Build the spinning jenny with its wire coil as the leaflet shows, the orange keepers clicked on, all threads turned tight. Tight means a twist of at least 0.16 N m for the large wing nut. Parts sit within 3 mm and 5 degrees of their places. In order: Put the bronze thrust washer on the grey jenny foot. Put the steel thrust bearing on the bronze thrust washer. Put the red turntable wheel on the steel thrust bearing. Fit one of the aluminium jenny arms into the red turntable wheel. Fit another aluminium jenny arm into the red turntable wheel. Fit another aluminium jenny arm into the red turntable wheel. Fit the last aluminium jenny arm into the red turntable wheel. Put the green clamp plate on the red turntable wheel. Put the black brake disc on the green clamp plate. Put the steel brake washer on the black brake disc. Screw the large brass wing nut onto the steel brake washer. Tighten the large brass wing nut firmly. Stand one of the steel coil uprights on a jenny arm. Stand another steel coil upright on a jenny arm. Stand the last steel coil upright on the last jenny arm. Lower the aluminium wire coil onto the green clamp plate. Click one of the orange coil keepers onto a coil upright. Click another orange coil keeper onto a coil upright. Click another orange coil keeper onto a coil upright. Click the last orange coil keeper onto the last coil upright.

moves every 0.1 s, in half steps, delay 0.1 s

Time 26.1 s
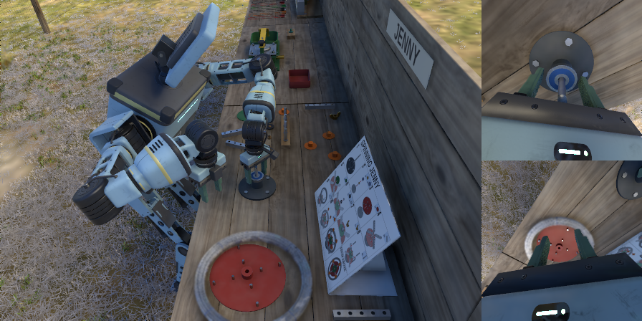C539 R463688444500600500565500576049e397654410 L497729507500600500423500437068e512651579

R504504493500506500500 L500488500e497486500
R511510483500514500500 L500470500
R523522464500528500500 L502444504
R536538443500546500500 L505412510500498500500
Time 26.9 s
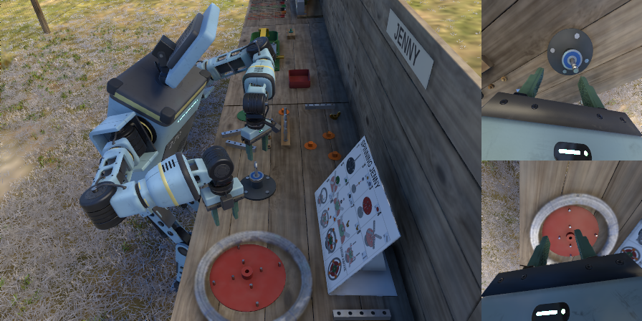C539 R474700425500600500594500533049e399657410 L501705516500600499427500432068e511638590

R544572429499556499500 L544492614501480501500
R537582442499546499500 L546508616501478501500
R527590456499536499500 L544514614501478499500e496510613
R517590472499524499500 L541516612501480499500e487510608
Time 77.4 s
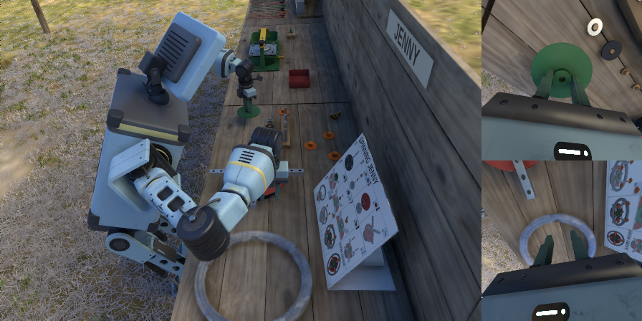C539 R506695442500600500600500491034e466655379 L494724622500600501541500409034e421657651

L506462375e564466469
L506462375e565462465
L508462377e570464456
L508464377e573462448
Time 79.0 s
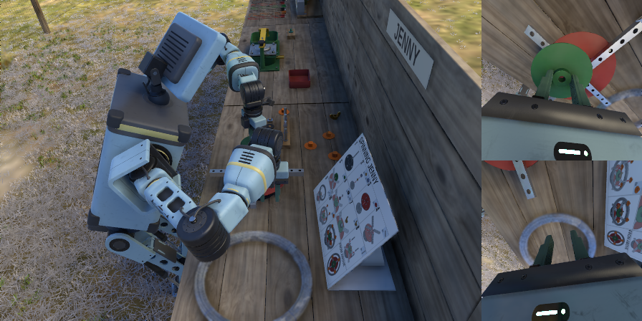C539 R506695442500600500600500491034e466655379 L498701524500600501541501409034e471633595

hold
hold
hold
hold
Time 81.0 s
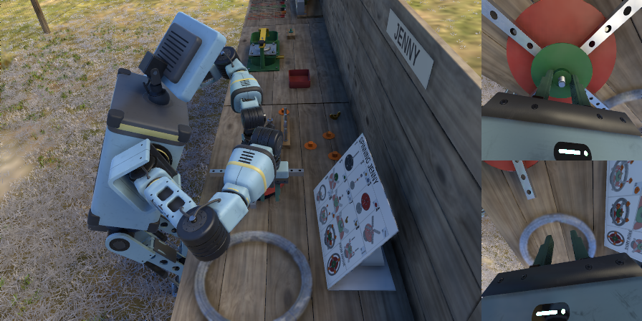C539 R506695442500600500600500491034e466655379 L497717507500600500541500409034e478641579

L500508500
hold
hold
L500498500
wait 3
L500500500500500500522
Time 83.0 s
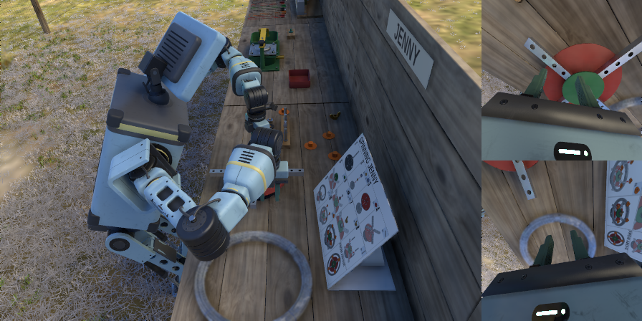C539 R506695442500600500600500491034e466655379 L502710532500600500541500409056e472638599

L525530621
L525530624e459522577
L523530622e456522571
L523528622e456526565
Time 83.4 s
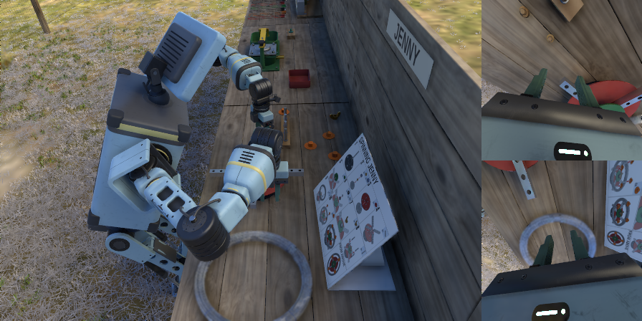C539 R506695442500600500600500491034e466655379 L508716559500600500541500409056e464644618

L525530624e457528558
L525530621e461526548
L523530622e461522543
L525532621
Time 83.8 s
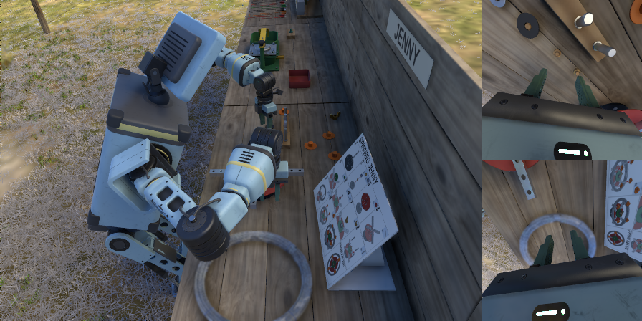C539 R506695442500600500600500491034e466655379 L513723586499600500541500409056e454650631

L523536614501500499500
L518540593
L509544555
L504538520
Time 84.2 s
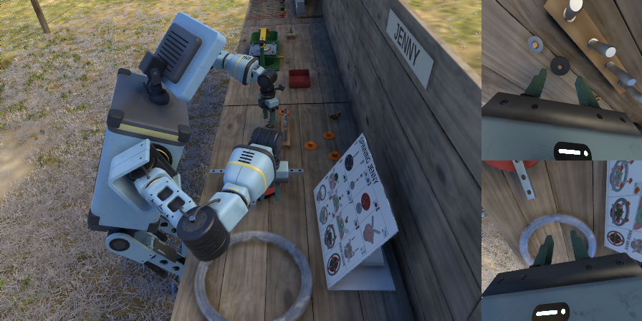C539 R506695442500600500600500491034e466655379 L517731609500600500541500409056e449656638

L503518503
L501504499
hold
hold
L500508497e503496497
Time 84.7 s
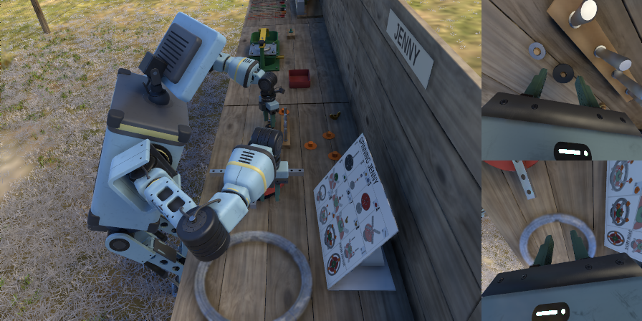C539 R506695442500600500600500491034e466655379 L518735610500600500541500409056e449659638

L501516493
L501522493
L500522497
L500512500
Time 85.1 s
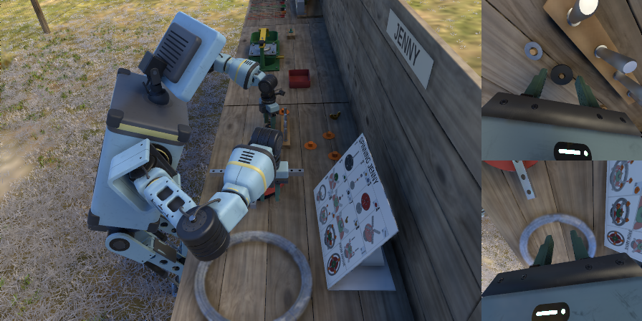C539 R506695442500600500600500491034e466655379 L518738609500600500541500409056e450659637

hold
hold
L500500500500500500460
L500500500500500500460
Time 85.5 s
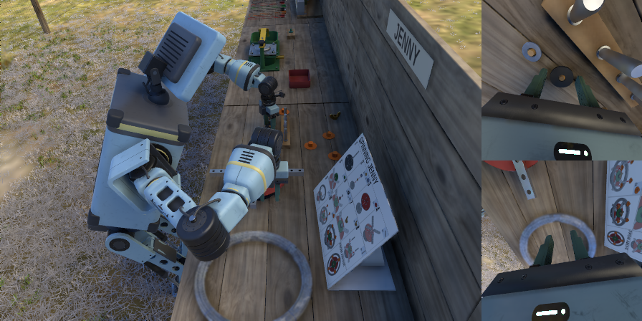C539 R506695442500600500600500491034e466655379 L518740609500600500541500409056e450660637

L500500500500500500460
L500500500500500500490
L500496500500500500490
L500482500500500500490
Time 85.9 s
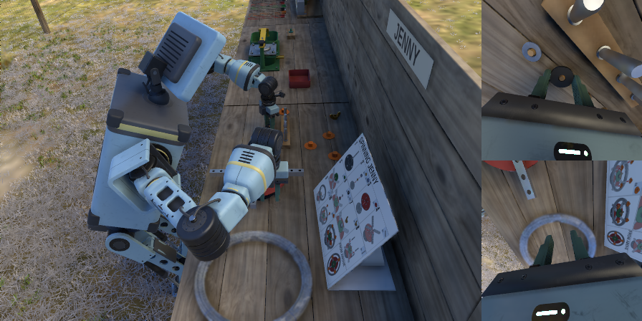C539 R506695442500600500600500491034e466655379 L518740609500600500541500409041e450660637

L500462497
L496440480
L490428458e498462496
L484436426e508462486
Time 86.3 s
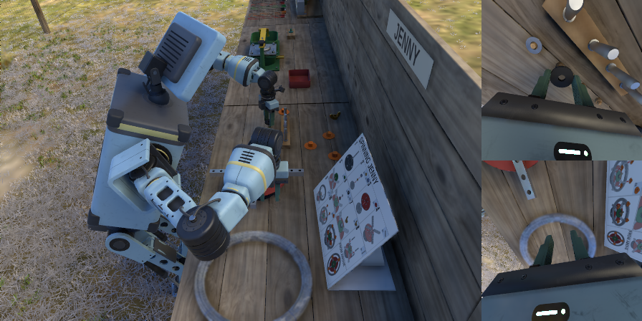C539 R506695442500600500600500491034e466655379 L517730606500600500541500409041e449657637

L479454396e520466475
L477462383e531472466
L477464383e534470460
L477464383e536470455
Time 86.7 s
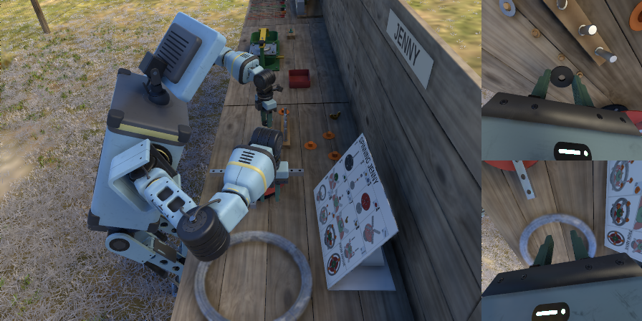C539 R506695442500600500600500491034e466655379 L512719584500600501541501409041e453649632

L475462382e539468446
L474466384e539468440
L477464383
L477464383
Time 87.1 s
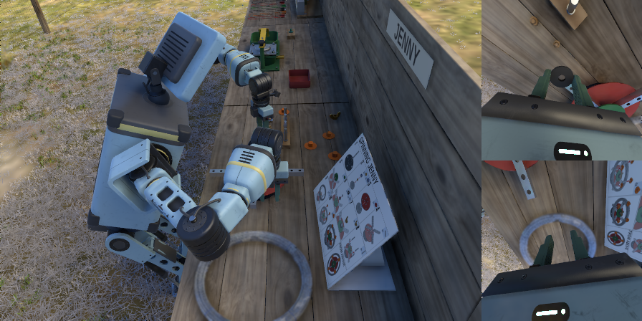C539 R506695442500600500600500491034e466655379 L507711558500600501541501409041e461642621

L476464385
L475462382e531470417
L477464383e526468410
L477472386e523478410
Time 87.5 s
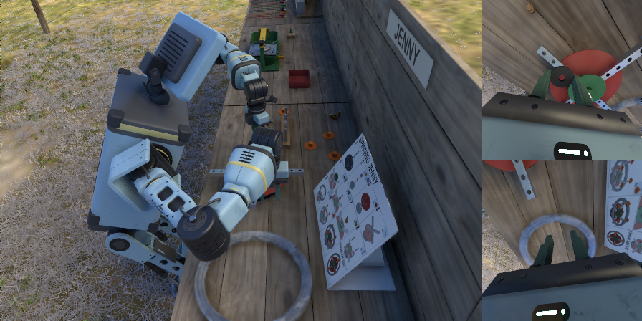C539 R506695442500600500600500491034e466655379 L502703532500600501541501409041e469636604

L479482396e519488417
L486506433e515500443
L495526470e510510474
L498524493
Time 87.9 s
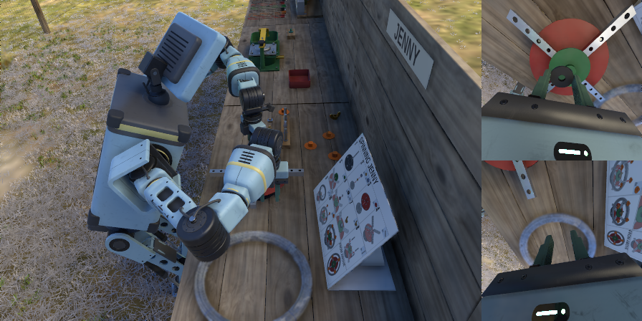C539 R506695442500600500600500491034e466655379 L498702513500600501541501409041e473633586

hold
hold
hold
L501502484
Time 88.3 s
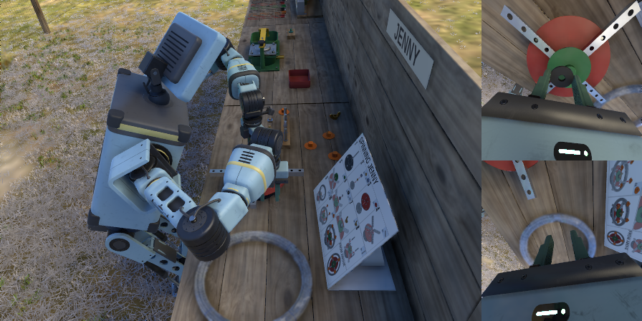C539 R506695442500600500600500491034e466655379 L497704513500600500541500409041e474634585

L500508470
L499518469
L499524477
L500526489
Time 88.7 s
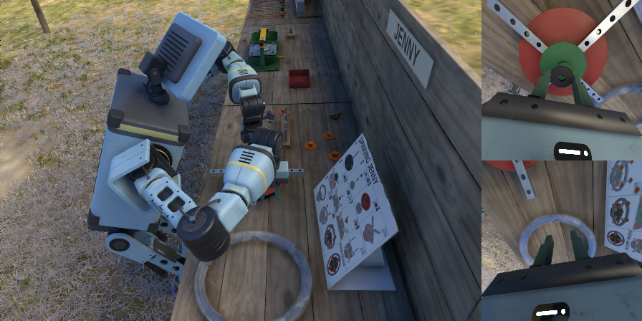C539 R506695442500600500600500491034e466655379 L497707507500600501541500409041e475635581

L500526497
L500530500
L500532500
L500528500e504508493
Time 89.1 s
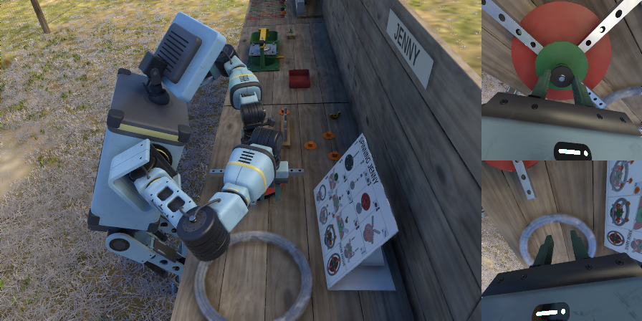C539 R506695442500600500600500491034e466655379 L497713507500600500541500409041e477639579

L500520500
L499510501
L500504500
L500502500
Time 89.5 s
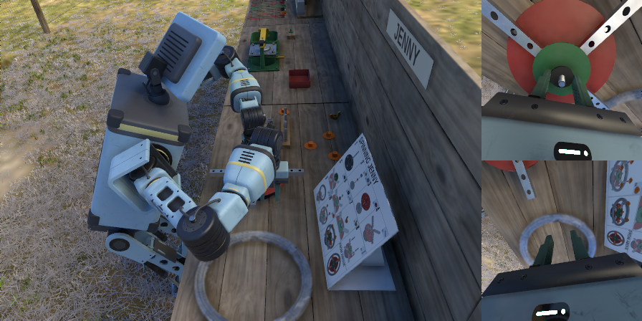C539 R506695442500600500600500491034e466655379 L497716507500600500541500409041e477640578

hold
L500502500500500500515
hold
hold
hold
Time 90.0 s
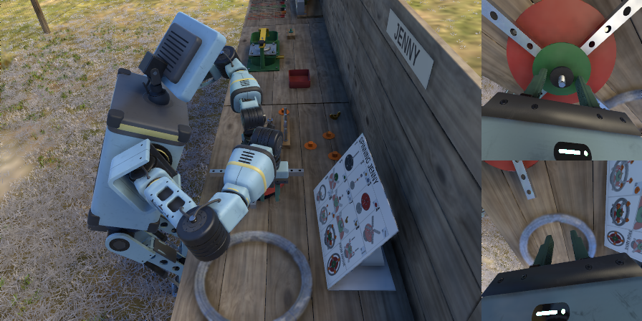C539 R506695442500600500600500491034e466655379 L497717507500600500541500409056e478640578

L500496500
L500478500
L502460507
L507452539
L514456576e479476570
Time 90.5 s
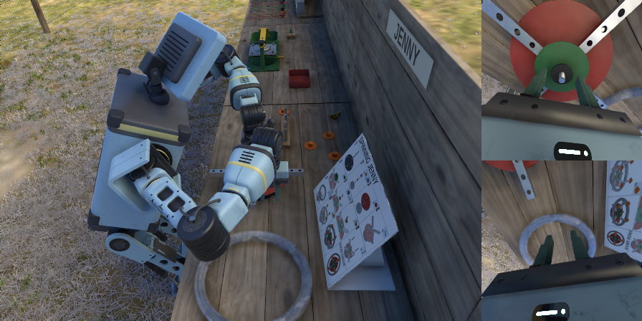C539 R506695442500600500600500491034e466655379 L497712507500600500541500409056e477638579

L520482605e475490592
L522512618e474508599
L520528622e471520599
L522528624e466520593
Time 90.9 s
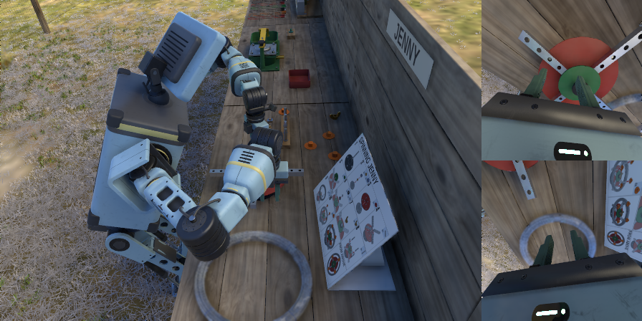C539 R506695442500600500600500491034e466655379 L501708528500600500541500409056e472636598

L522526624e461520586
L523526622
L523528622
L523528625
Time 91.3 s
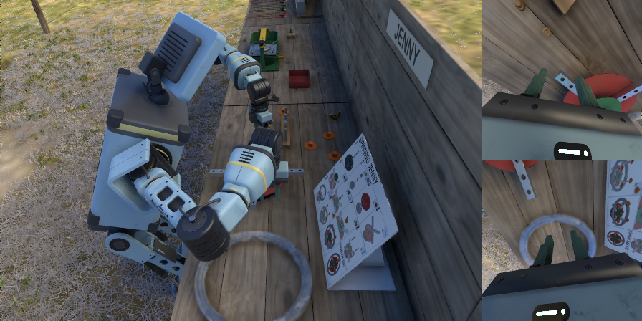C539 R506695442500600500600500491034e466655379 L506714555500600500541500409056e463641618

L523526625e454522558
L522526624e455520551
L522526624e457524547
L522526624e461524540
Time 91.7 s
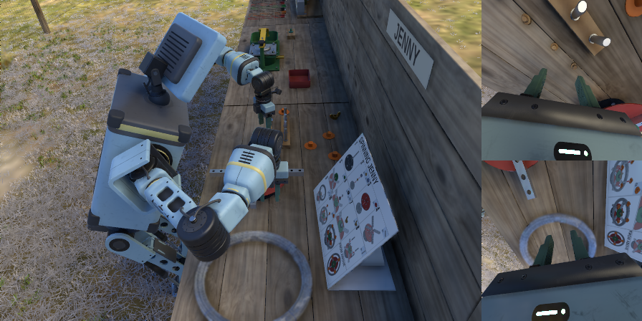C539 R506695442500600500600500491034e466655379 L511720583500600500541500409056e454648631

L522528621500500500500e469524531
L523526622
L520534617
L518540607
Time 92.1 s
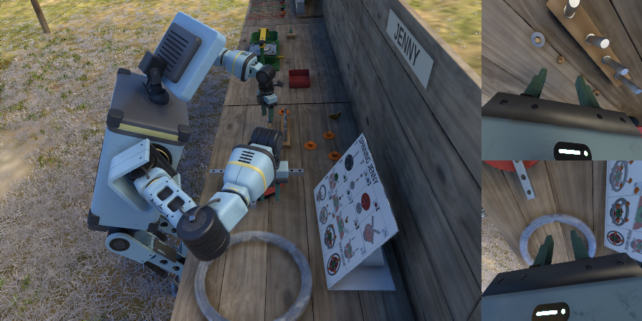C539 R506695442500600500600500491034e466654379 L516726610500600499541499409056e446653639

L514542567
L507540528
L503524506
hold
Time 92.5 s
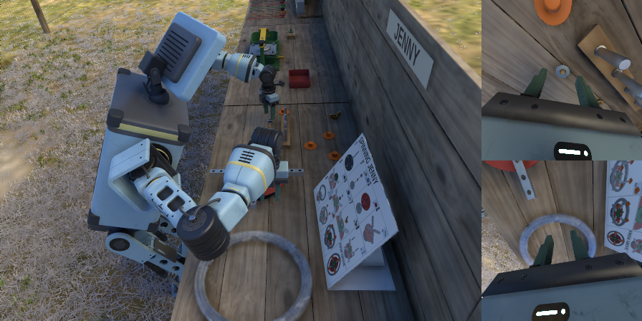C539 R506695442500600500600500491034e466655379 L519735626500600499541500409056e446660640

hold
hold
L501508496500500500486e503496497
L503514494e508496494
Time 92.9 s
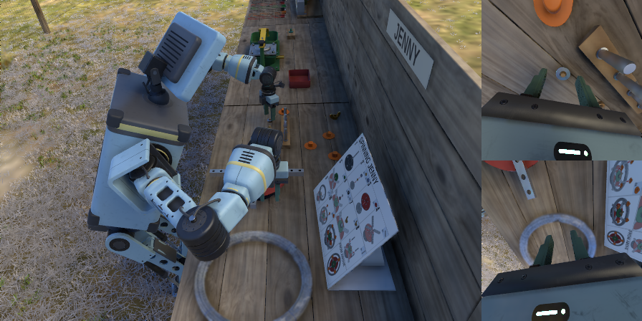C539 R506695442500600500600500491034e466655379 L519736626500600500541500409056e446660640

L503516497e507502495
L500516500e504506498
L499512501e500504500
Le500502500
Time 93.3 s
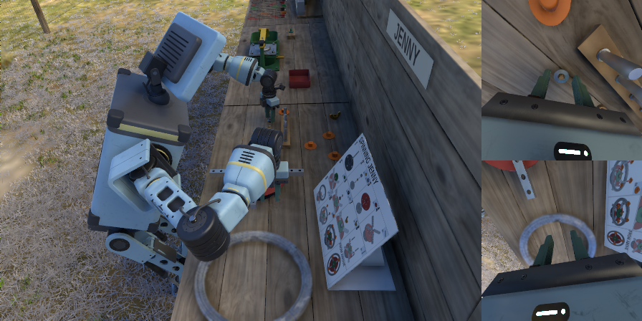C539 R506695442500600500600500491034e466655379 L520739625500600500541500409042e447660639

hold
hold
L500500500500500500460
L500500500500500500460
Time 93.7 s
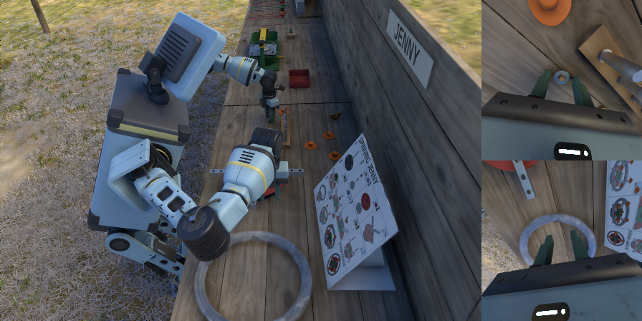C539 R506695442500600500600500491034e466655379 L520739625500600500541500409042e447660639

L500500500500500500463
hold
L500498500
L500482500
L500460497
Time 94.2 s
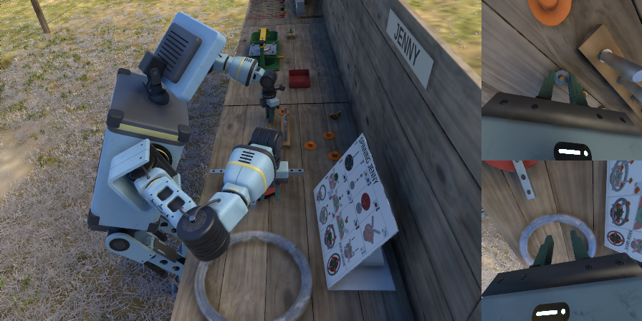C539 R506695442500600500600500491034e466655379 L520739625500600500541500409027e447660639

L496438478
L491428451
L484438417
L479458390e512468484
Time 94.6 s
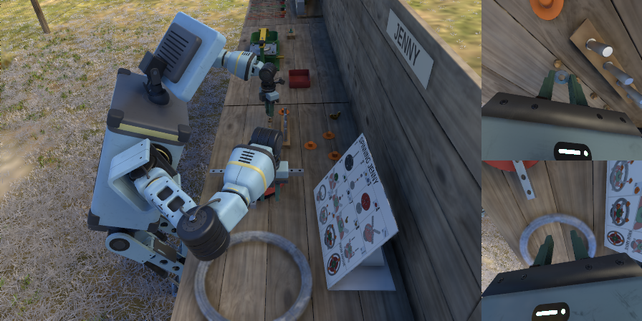C539 R506695442500600500600500491034e466655379 L519727620500600500541500409027e446656640

L478468379e522468476
L478468376e527468471
L478468379e530472468
L477470381e537476460
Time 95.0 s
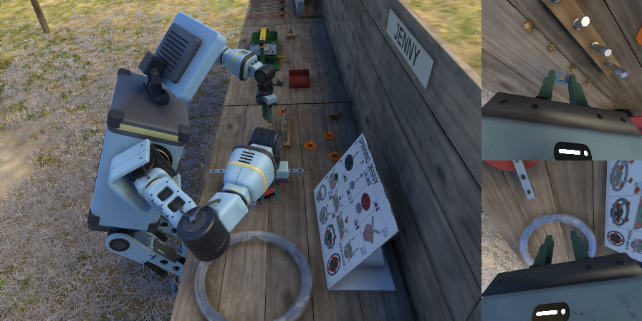C539 R506695442500600500600500491034e466655379 L514719594500600500541500409027e450648635

L477470378e539470452
L477468378e543468442
L478466376e543468436
L478468379e541470432
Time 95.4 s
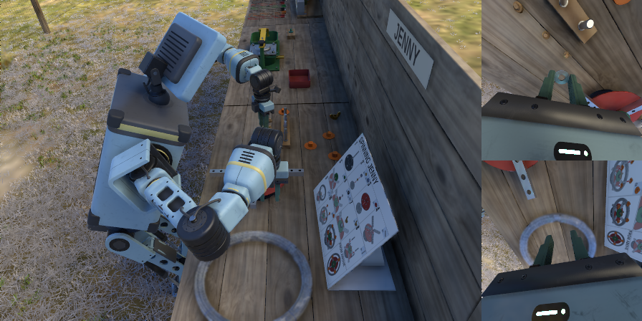C539 R506695442500600500600500491034e466655379 L509712568500600500541500409027e458642624

L477470378e541476426
L477470378e539478419
L477468381e532474415
L478468379e527474408
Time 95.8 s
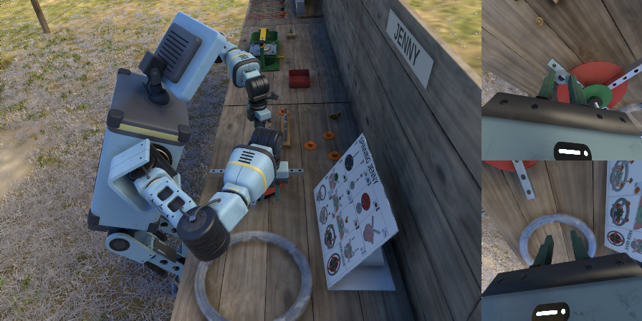C539 R506695442500600500600500491034e466655379 L503705541500600500541500409027e467636608

L478474382e526484407
L480484392499502501500e519486409
L487510428e514500437
L494530468
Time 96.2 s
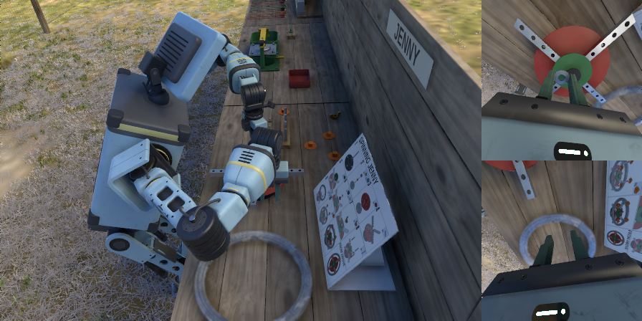C539 R506695442500600500600500491034e466655379 L499700515500600500541500409027e473631587

L498522493
L500508500
hold
hold
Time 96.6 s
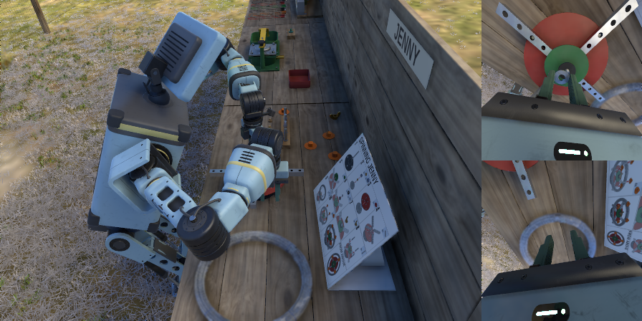C539 R506695442500600500600500491034e466655379 L498704511500600500540500409027e474633583

L499506486
L498514473
L499524477
L501528490
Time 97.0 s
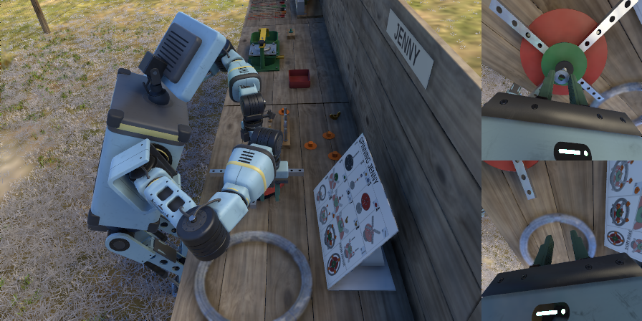C539 R506695442500600500600500491034e466655379 L497705508500600500540500408027e475634580

L501530499
L499530501
L499528501
L500524500
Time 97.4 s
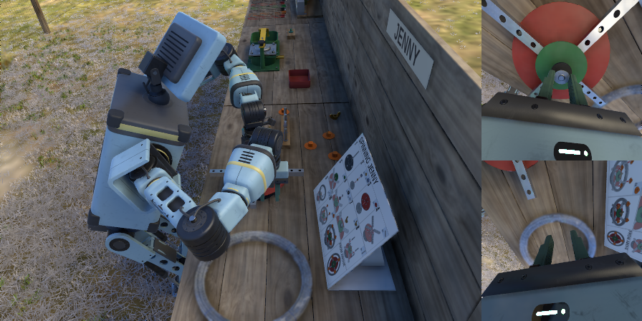C539 R506695442500600500600500491034e466655379 L497712507500600500540500409027e477638579

L500514500
hold
hold
L500500500
hold
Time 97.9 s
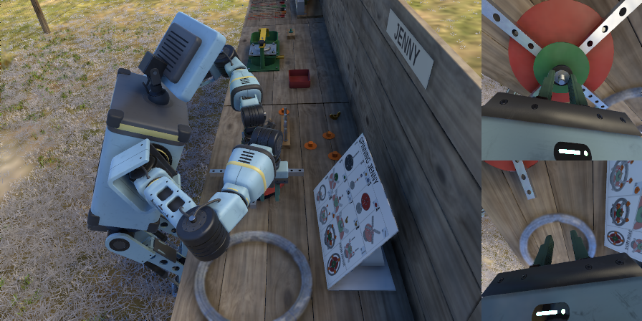C539 R506695442500600500600500491034e466655379 L497715507500600500540500408027e477639579

hold
hold
L500500500500500500515
hold
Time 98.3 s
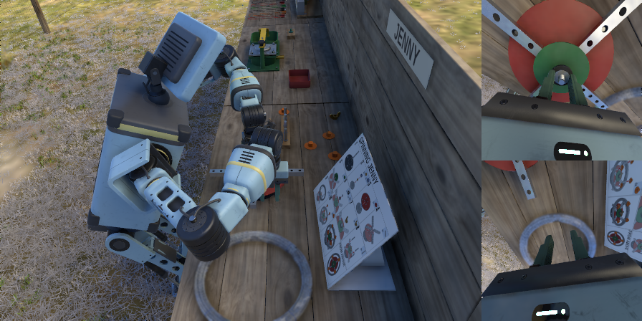C539 R506695442500600500600500491034e466655379 L497715507500600500540500408027e477639579

hold
hold
L500494500
L500476500
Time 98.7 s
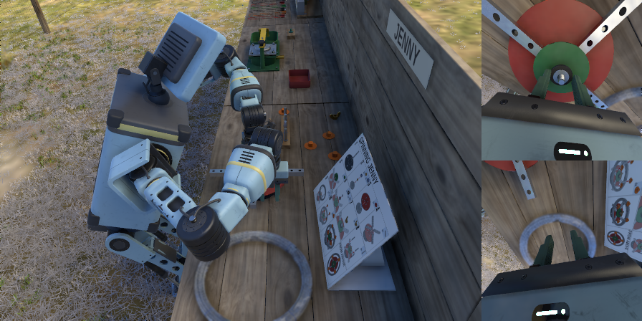C539 R506695442500600500600500491034e466655379 L497715507500600500540500408042e477639579

L499460516500498500500
L498456550500494500500
L496464584500492500500
L496488608500488500500e468484596
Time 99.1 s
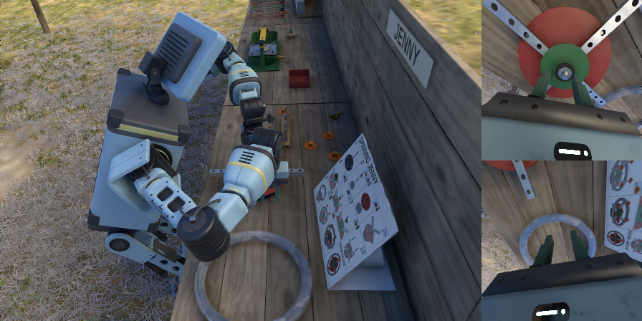C539 R506695442500600500600500491034e466655379 L497708511500600500542500409042e475636584

L496508619500486500500e463494602
L495514621500486500500e459504601
L494516622501486501500e453512601
L495516621501488501500e447516596
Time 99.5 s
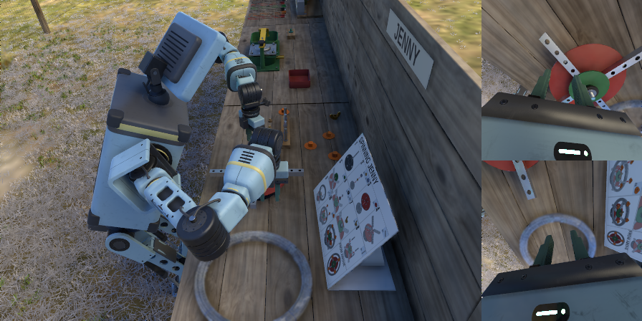C539 R506695442500600500600500491034e466655379 L496707536500600499551499414042e467634606

L496516622500488500500e440518592
L495516621500486500500e435520585
L495514623501486501500e432520576
L494514622503486500500
